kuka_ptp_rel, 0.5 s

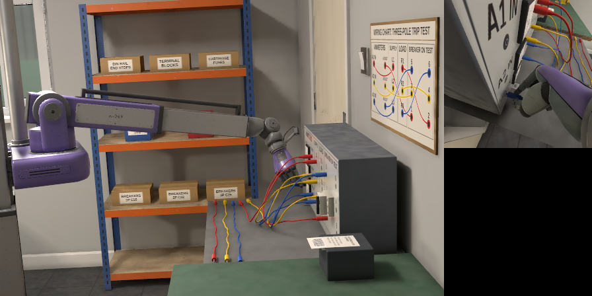R joints -2 80 297 -37 -74 134, 876 -86 866, 47 -3 -88, -38 -91 -17, 0, tips 12 39 120, 16 60 122, 7 33 70, -8 29 64, -18 31 57. Torso joints 697. Base. Camera -71 -1974 1391, 32 93 -18, 94 -34 -5

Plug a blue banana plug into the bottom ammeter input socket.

PTP_REL {A1 0.17, A2 0.00, A3 3.8, A4 0.01, A5 0.09, A6 -0.14}
GRIP(0.1)
SET_thumb({thumb_x -1.7, thumb_y -1.1, thumb_z 0.5})
SET_index({index_x 0.1, index_y -1.0, index_z 0.0})
